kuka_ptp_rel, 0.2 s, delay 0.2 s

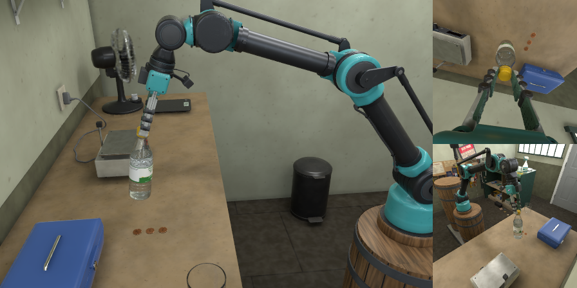R joints -1 38 72 -1 70 -2, 1049 -22 272, 34 0 -94, -6 100 -2, 30. Camera 926 887 656, -7 -89 -44, -100 8 -2

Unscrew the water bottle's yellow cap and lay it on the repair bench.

PTP_REL {A1 -1.02, A2 -2.37, A3 1.43, A4 -2.85, A5 5.17, A6 21.74}
GRIP(0.0)
